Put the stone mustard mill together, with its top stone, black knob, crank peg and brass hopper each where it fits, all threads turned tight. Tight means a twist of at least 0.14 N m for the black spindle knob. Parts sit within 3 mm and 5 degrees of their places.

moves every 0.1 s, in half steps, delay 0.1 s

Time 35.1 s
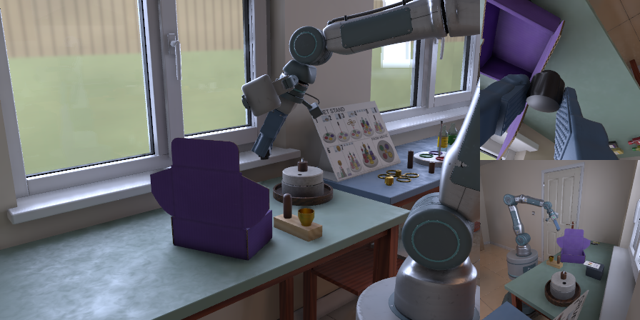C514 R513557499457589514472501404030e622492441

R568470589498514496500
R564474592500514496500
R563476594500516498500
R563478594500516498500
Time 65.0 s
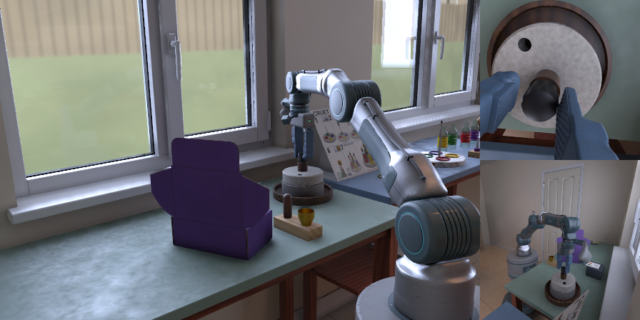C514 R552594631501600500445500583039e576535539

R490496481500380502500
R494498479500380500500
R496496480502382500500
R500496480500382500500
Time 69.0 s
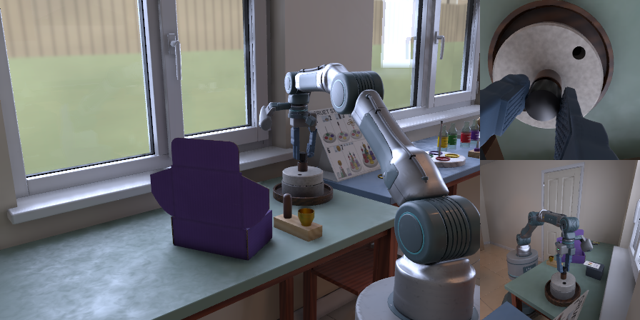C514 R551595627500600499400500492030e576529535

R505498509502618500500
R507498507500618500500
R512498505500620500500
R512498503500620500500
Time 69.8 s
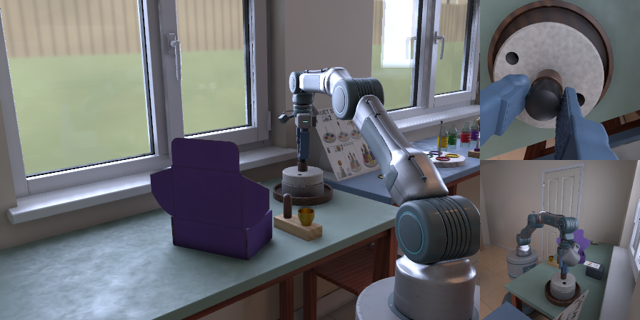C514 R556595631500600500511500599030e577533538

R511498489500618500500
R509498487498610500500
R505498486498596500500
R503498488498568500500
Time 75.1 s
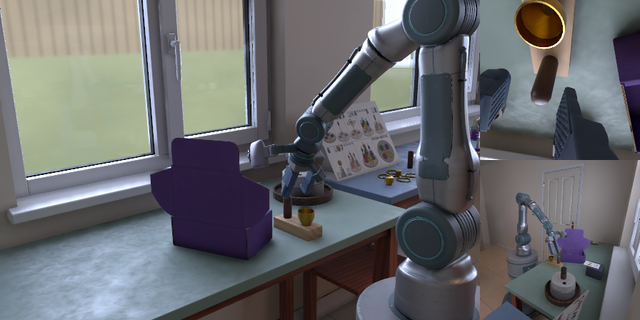C514 R532602551478585548409499459047e594488461

R489536527498502498494
R494532524500502500500
R498526520
R501522516
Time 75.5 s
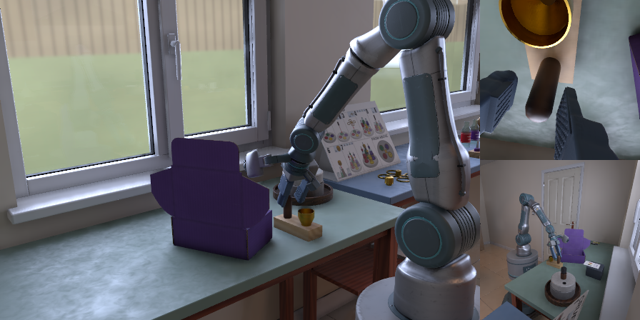C514 R530610556479586547408500460041e587489470

R503520514
hold
hold
R500498498
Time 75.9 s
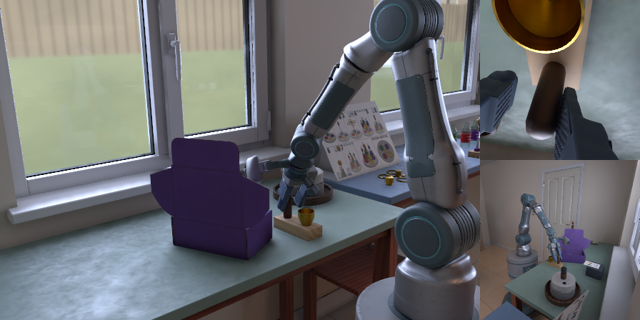C514 R530614559479586547408500460041e584490475

R500498498500500500471
hold
hold
hold
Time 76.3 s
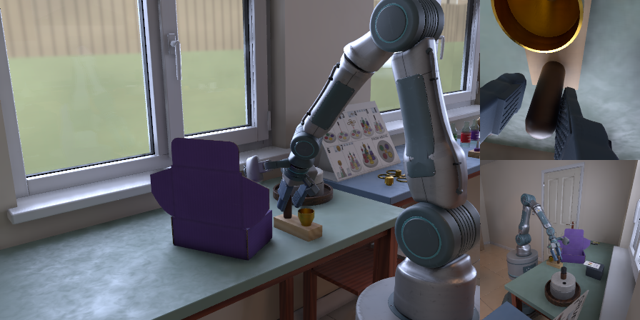C514 R530613559479586547408500460025e584490475

hold
hold
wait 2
R502476500
R502454500
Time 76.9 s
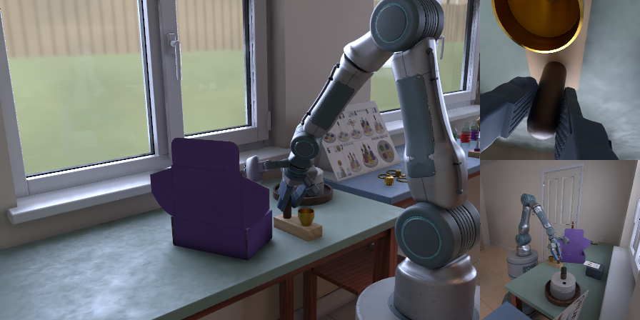C514 R530613559479586547408500460023e584490475

R502438498
R502436502
R506438517500502500500
R511444535500506500500
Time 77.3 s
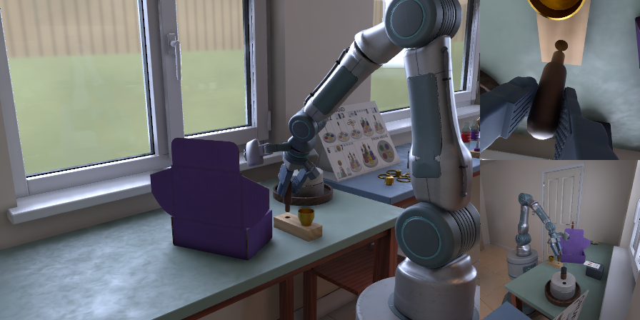C514 R531601560479586547408500460023e589489468

R520456564500512500500
R528466587502516500500
R533472601502516500500
R534472604502516498500
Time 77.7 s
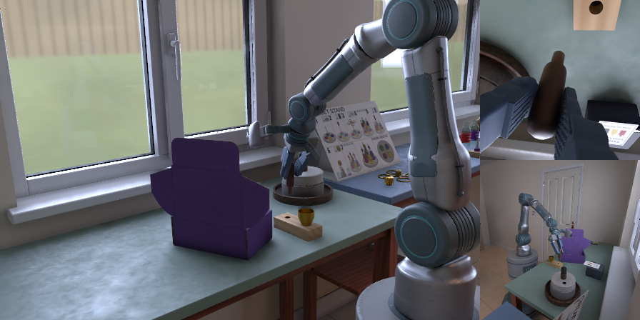C514 R535593575483586548405499469023e588489471

R534470604502516498500
R534472604502516500500
R534472604502514500500
R533474603504512498500
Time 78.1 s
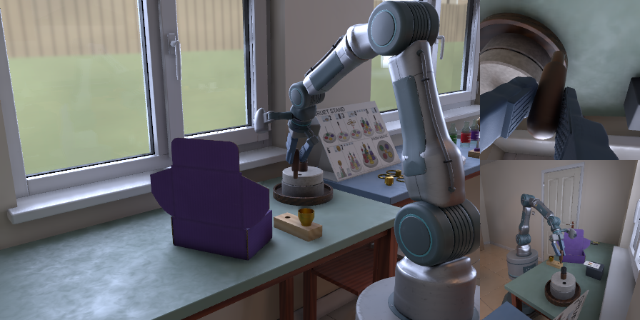C514 R542587597489586550402499479023e585492483

R529482593504512498500
R525494579502510500500
R516510548
R506522519
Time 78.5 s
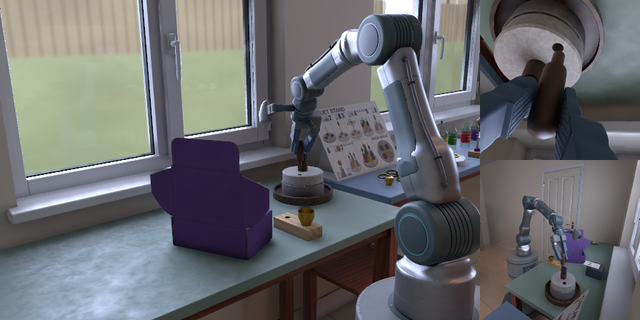C514 R548585616493586551401500487023e583497497

R502518500
R500508498
R500500498
hold
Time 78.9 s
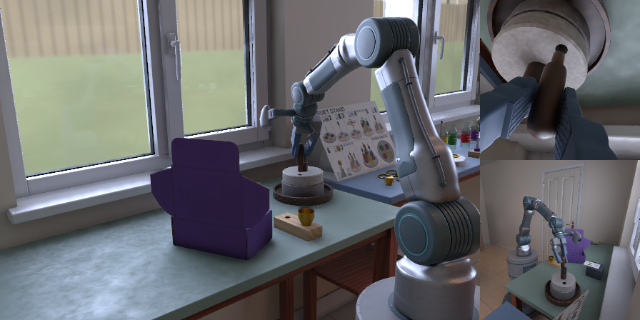C514 R548589617493586551401500487023e582499500

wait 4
R500496496
hold
hold
hold
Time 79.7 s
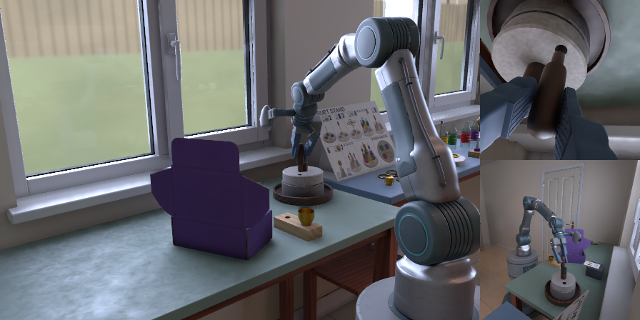C514 R548589617493586551401500487023e582499499

R500498498
R500502498
R498506498
R500510500
R500510500
R500510498
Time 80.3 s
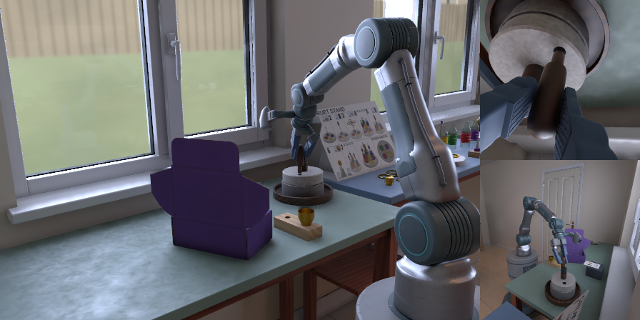C514 R548590617493586551401500487023e582499500

R500508498
R500508498
R500510498
R500514498
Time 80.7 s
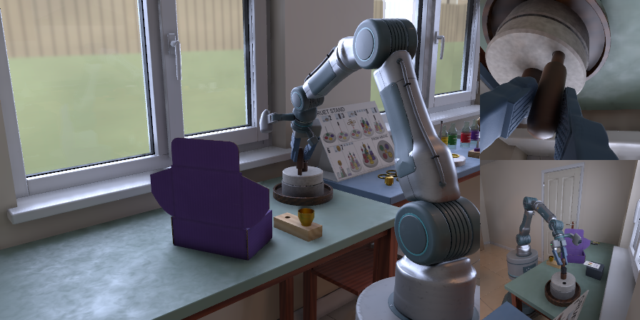C514 R548592617493585551401500487023e582499501

R500516498
R500518498
R500518498
R500520498
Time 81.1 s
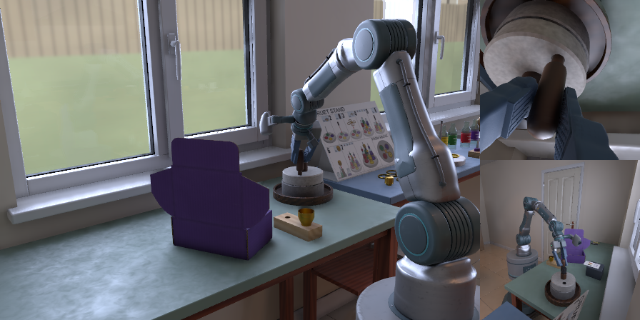C514 R548594617493585552401500487023e581500501

R500520498
R500520498
R500518498
R500520498
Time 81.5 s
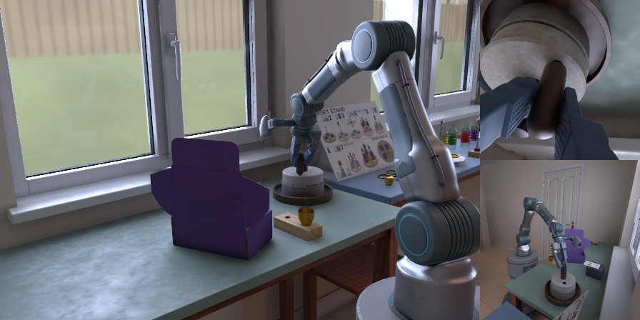C514 R548596617493585552401500487023e581500502

R500520498
R500520498
R500524498
R500498498500500500500
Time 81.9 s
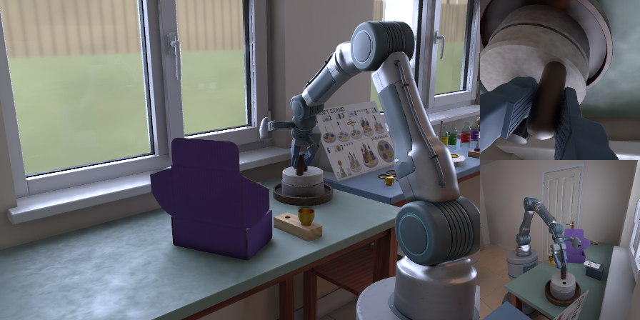C514 R548598617494585552401501487023e581501503

hold
hold
hold
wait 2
R500498498500500502514
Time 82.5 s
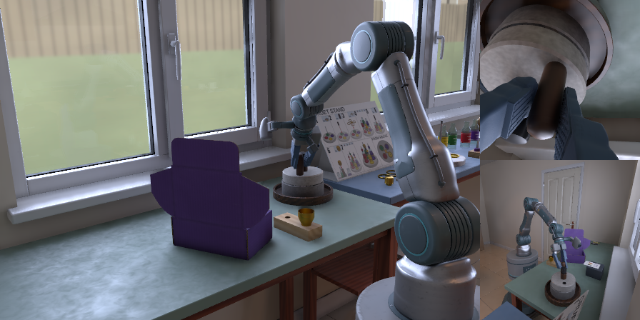C514 R548598617494585552401501487023e581501503

hold
hold
hold
hold
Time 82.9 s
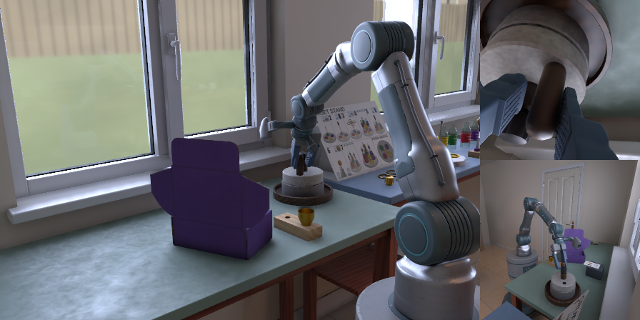C514 R547598617493585552401500487037e581501503

hold
R500492496
R497478492
R494462481
R495448463
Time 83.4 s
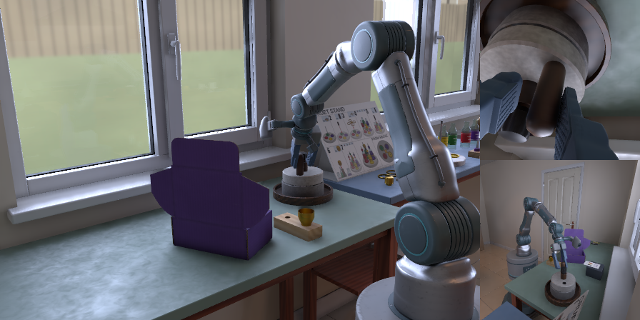C514 R547596616493585552401500487037e581500502

R497446442498498500506
R498466415496496500500
R498492397496492500510
R496506389496492500500
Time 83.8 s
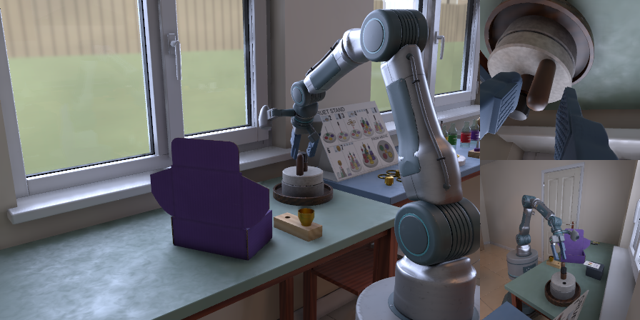C514 R546587605492586551401500485041e584495490

R494508389496492500505
R494508389494490499500
R494508389494488499504
R496508387494488499500
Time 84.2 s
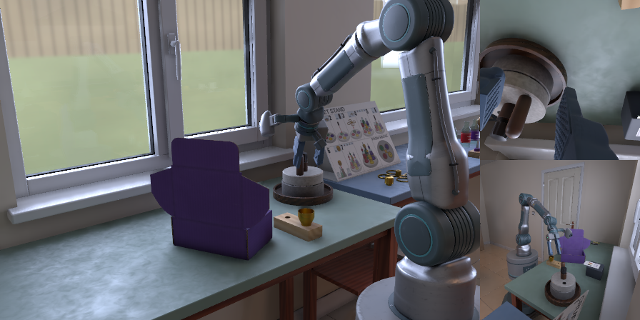C514 R545589582489587548402500479052e589490474

R496508387494488497504
R494506389494486497500
R494508389494484499505
R494508387492484499500
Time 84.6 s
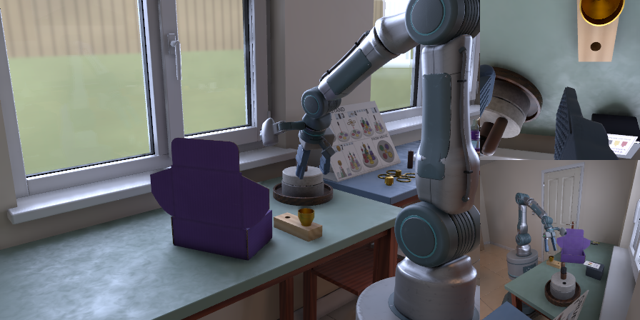C514 R544591558486588545405501470060e597488458

R494512393492484499503
R492528413494484499500
R490544439494488499500
R491546471494492499500
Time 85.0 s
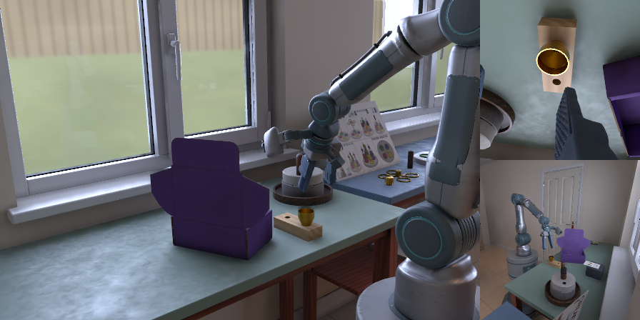C514 R543594537482590540409500459068e605488447

R492536495
R498520504498500500500
hold
hold
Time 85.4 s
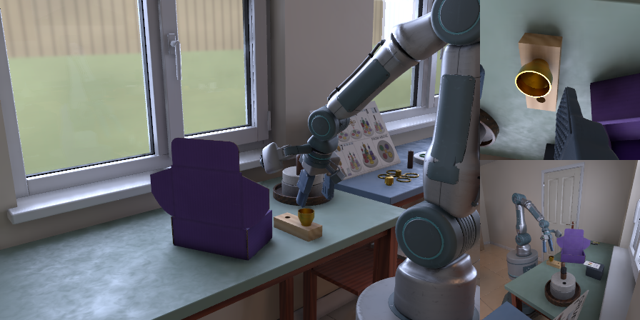C514 R541602534481591537410499456068e603488450

R500500498500500500497
R497512508500502500500
R494524518500504500495
R494532526
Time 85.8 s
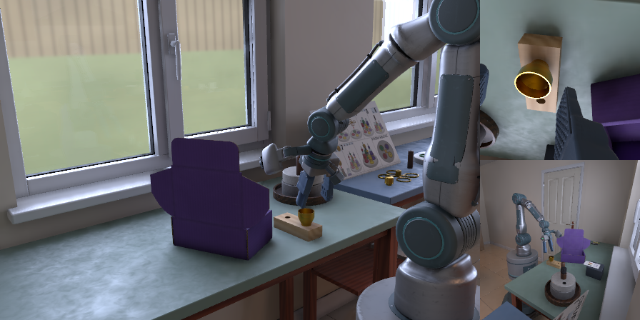C514 R541603534482591537410499457065e601488452

R494536526500504498500
R496534522
R499530516
R501524512
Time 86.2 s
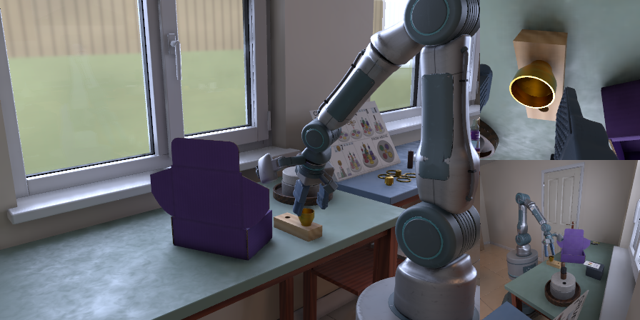C514 R539611540484591537409500459062e594488461

R501520510502500500497
R501510506
hold
hold
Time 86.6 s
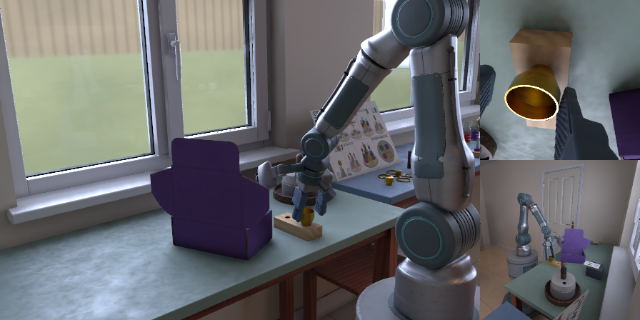C514 R539616542484591538409500459059e591488465

R502498498500500500474
hold
hold
hold
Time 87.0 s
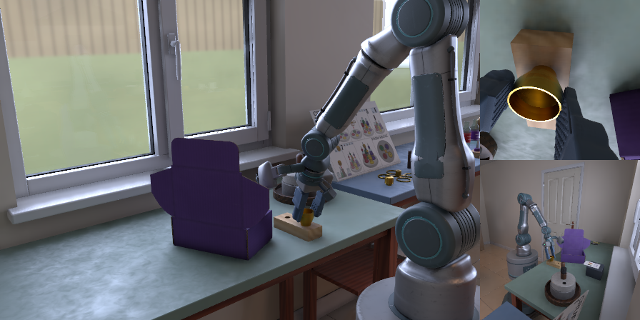C514 R540616542484591538409500459044e591488465

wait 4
R502498500
hold
R502498500
hold
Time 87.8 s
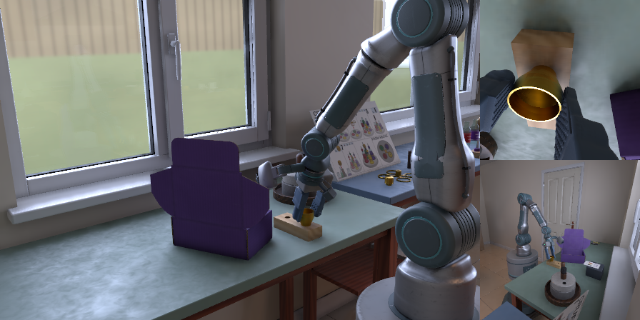C514 R540616542484591538409500459044e591488465

hold
R502476500
R502454498
R502438500
R501434506500502500500
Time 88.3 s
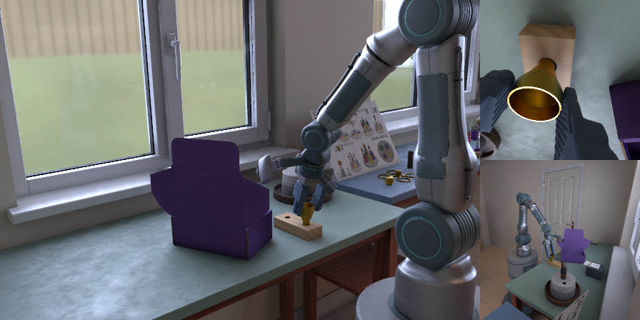C514 R540610542484591538409500459044e593488462

R504434522500506500500
R506434541500512500500
R510434565500518500500
R512434582500522500500
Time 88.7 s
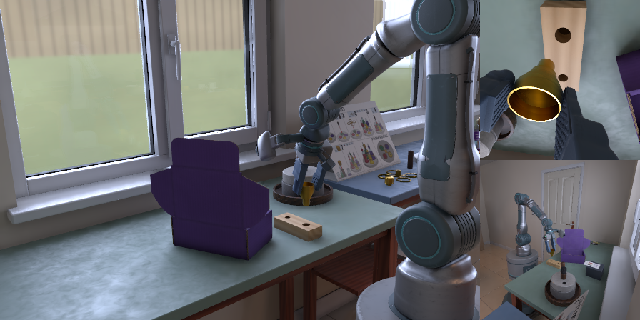C514 R541596549486591538406500465044e597488457

R514434590500522500500
R516434590502522500500
R516434590502522500500
R516436590502522500500
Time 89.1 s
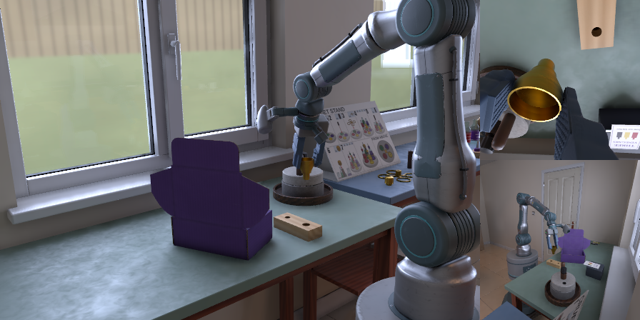C514 R544583568492592539402500481044e593488464

R515442594502522498500
R515448598502520498500
R515458602502520500500
R516466604502520500500
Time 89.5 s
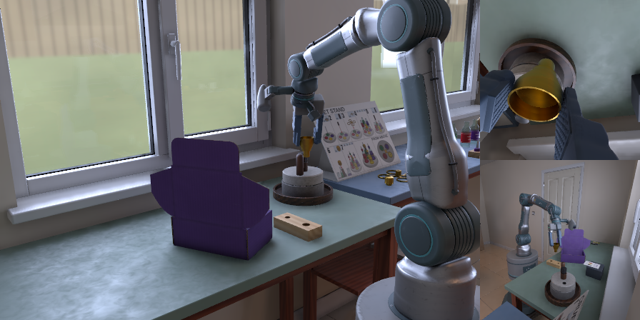C514 R546571589499592540400500496044e588490477

R518478606504520500500
R516488608504518500500
R516496608502518500500
R516504608502518500500
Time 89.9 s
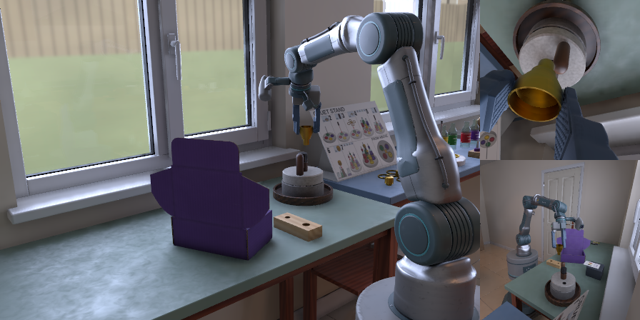C514 R550568612504592540401500511044e582497495

R516518606504516498500
R515532598504516498500
R511548577504512500500
R509560557502508500500
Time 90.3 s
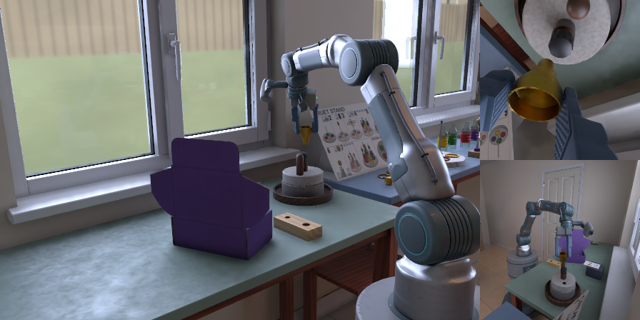C514 R553573634510591540403500523044e577510516

R505568535
R502570518
R501558506502500500500
R502538500
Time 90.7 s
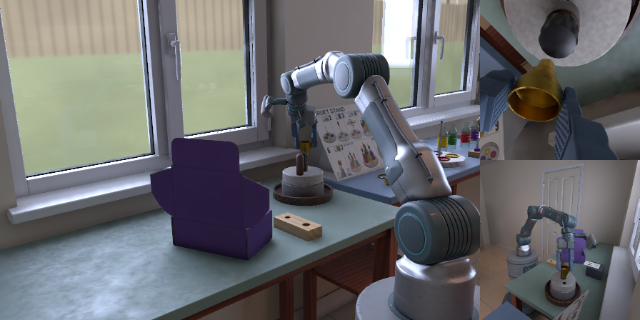C514 R554588641510591540403500526044e576518525

R500518496
R500506496
hold
R500498498
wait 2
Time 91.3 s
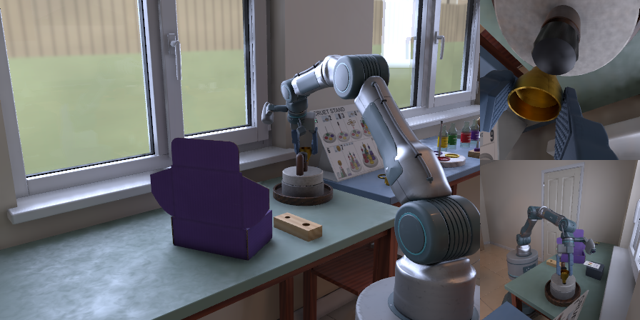C514 R554593641510591540403500526044e576518525

hold
hold
R498496496
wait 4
R500500498
R498506496
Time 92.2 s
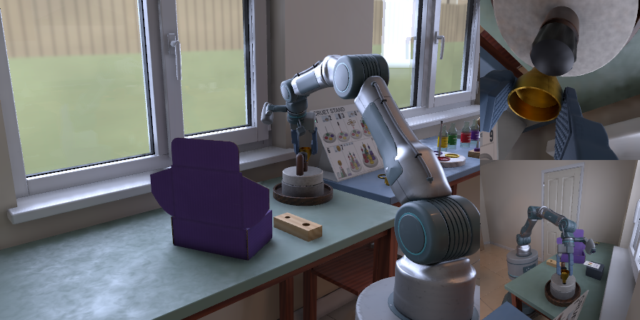C514 R554593641510591540403500525044e576518525

R498510496
R498508496
R500508496
R500508496
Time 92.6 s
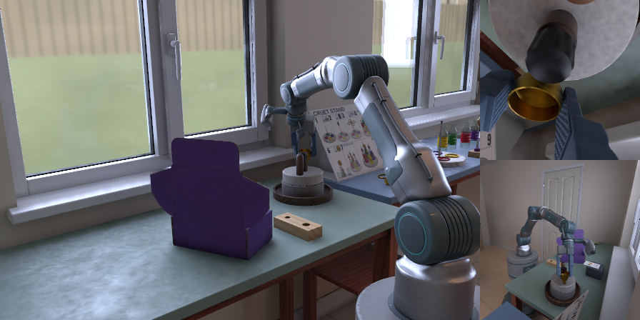C514 R554595641510591540403500525044e575518525

R500508496
R500508498
R500508498
R500510498
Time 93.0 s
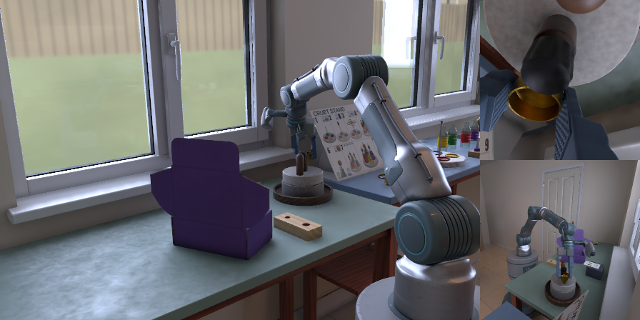C514 R554597641510591540403500525044e575519525

R500510496
R500508496
R500508498
R500508498
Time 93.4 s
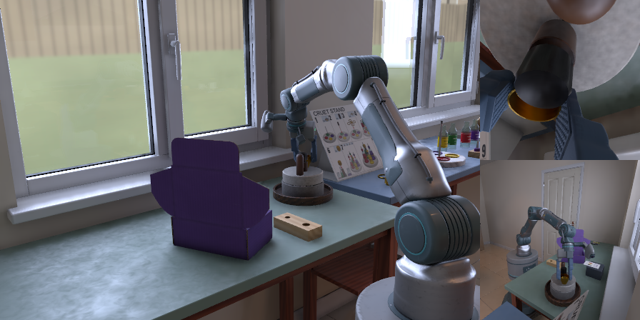C514 R553600641510591540403500525044e575519526

R500510498
R500516498
R500520498
R500498498
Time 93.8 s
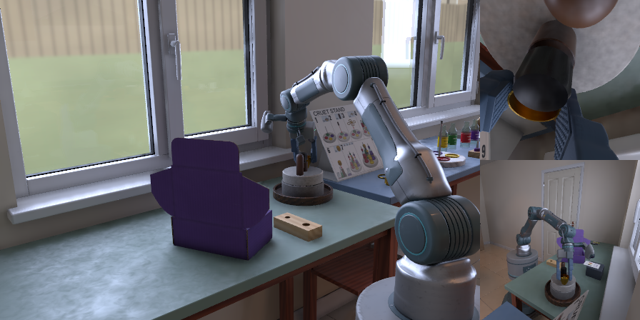C514 R553600641510591541403500525044e575519526

hold
hold
hold
hold
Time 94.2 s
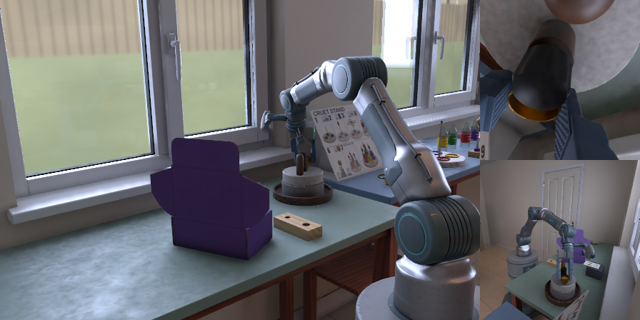C514 R553600641510591540403500525044e575519526

hold
R500498498500500500513
hold
hold
hold
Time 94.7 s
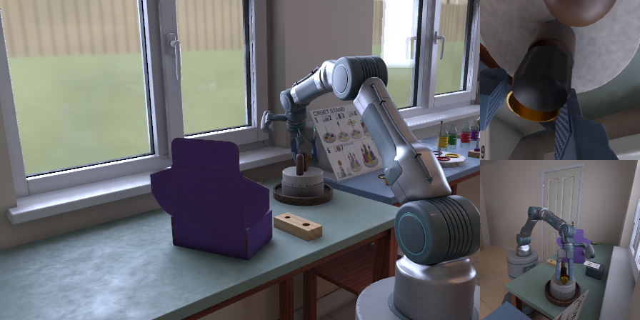C514 R553600641510591540403500525057e575519526

R500494498
R494480495
R491462489
R492440477
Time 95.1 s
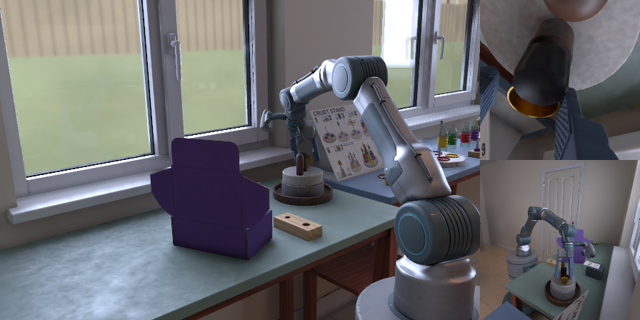C514 R553598640510591540403500525057e575519526

R499428464502496500505
R511426445506488501500
R521432428510482503509
R526434420512480503500
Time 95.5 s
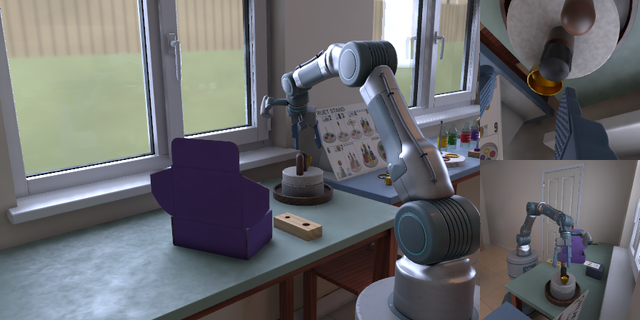C514 R553584632508590544402499520066e577510517

R528438420512480501503
R525444428512480501500
R520450436510484501500
R515462451508488501500
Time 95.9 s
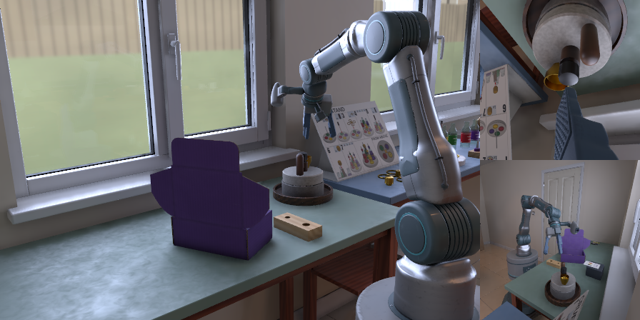C514 R559572616499585553400496505069e586496495

R509474467504492498500
R505486484
R503494494500500500500
hold
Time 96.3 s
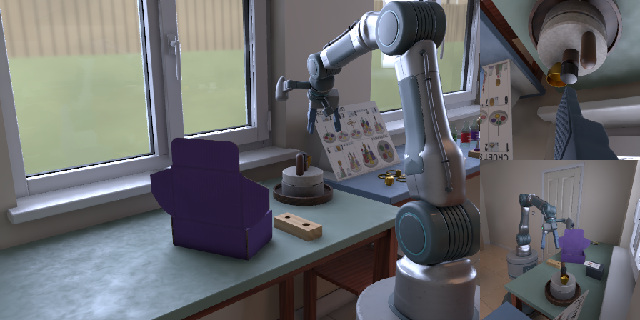C514 R560567610497583555400496500069e589492485

hold
hold
hold
hold
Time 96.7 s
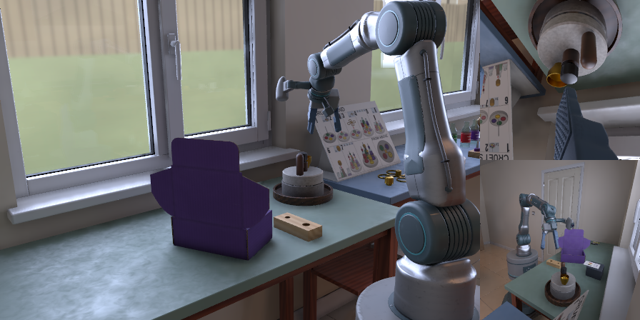C514 R561567610497583555400496500069e589492485

hold
hold
hold
hold
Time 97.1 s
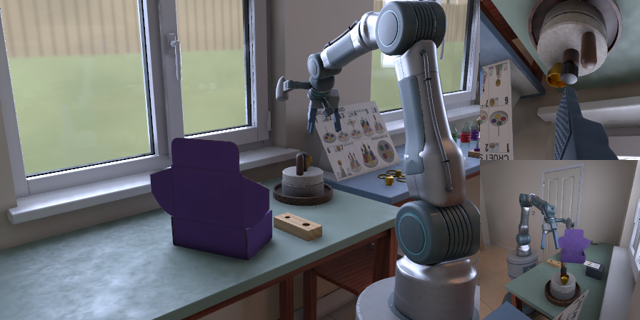C514 R561567610497583555400496500069e589492485

done
